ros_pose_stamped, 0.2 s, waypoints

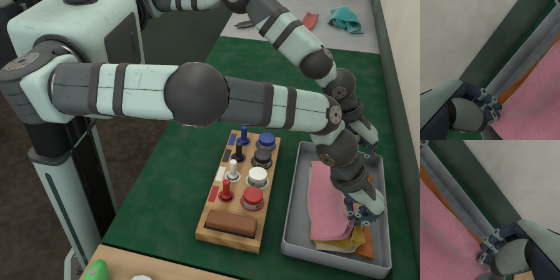R 661 -137 77, -12 0 -99, 99 -3 -12, 0, tips 15 35 103, 20 48 105, 5 47 105, -8 36 47. L 668 50 76, -12 1 -99, -99 2 12, 0, tips 12 -41 102, 21 -48 105, 5 -52 104, -8 -36 47. Base. Camera 487 -640 681, -19 73 -66, 97 25 -1
right_pose: {position: {x: 0.6605, y: -0.1368, z: 0.0769}, orientation: {x: -0.717, y: -0.694, z: 0.046, w: 0.042}}
right_gripper: {position: 0.0000}
right_thumb: {thumb_x: 0.0147, thumb_y: 0.0351, thumb_z: 0.1029}
right_index: {index_x: 0.0203, index_y: 0.0478, index_z: 0.1054}
right_middle: {middle_x: 0.0055, middle_y: 0.0465, middle_z: 0.1051}
right_ring: {ring_x: -0.0083, ring_y: 0.0359, ring_z: 0.0468}
left_pose: {position: {x: 0.6680, y: 0.0504, z: 0.0758}, orientation: {x: 0.698, y: -0.713, z: -0.043, w: 0.040}}
left_gripper: {position: 0.0000}
left_thumb: {thumb_x: 0.0115, thumb_y: -0.0411, thumb_z: 0.1025}
left_index: {index_x: 0.0211, index_y: -0.0480, index_z: 0.1054}
left_middle: {middle_x: 0.0051, middle_y: -0.0524, middle_z: 0.1040}
left_ring: {ring_x: -0.0085, ring_y: -0.0359, ring_z: 0.0468}
base: {forward: 0.0000, left: 0.0000, turn_left: 0.000}

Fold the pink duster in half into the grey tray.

right_pose: {position: {x: 0.6705, y: -0.1370, z: 0.0679}, orientation: {x: -0.717, y: -0.694, z: 0.050, w: 0.045}}
right_thumb: {thumb_x: 0.0153, thumb_y: 0.0514, thumb_z: 0.0954}
right_index: {index_x: 0.0179, index_y: 0.0370, index_z: 0.1011}
right_middle: {middle_x: 0.0044, middle_y: 0.0356, middle_z: 0.0992}
right_ring: {ring_x: -0.0083, ring_y: 0.0360, ring_z: 0.0468}
left_pose: {position: {x: 0.6778, y: 0.0506, z: 0.0668}, orientation: {x: 0.698, y: -0.713, z: -0.046, w: 0.044}}
left_thumb: {thumb_x: 0.0152, thumb_y: -0.0577, thumb_z: 0.0938}
left_index: {index_x: 0.0179, index_y: -0.0369, index_z: 0.1014}
left_middle: {middle_x: 0.0049, middle_y: -0.0463, middle_z: 0.1015}
left_ring: {ring_x: -0.0084, ring_y: -0.0352, ring_z: 0.0473}
base: {forward: -0.0001, left: 0.0001, turn_left: 0.000}
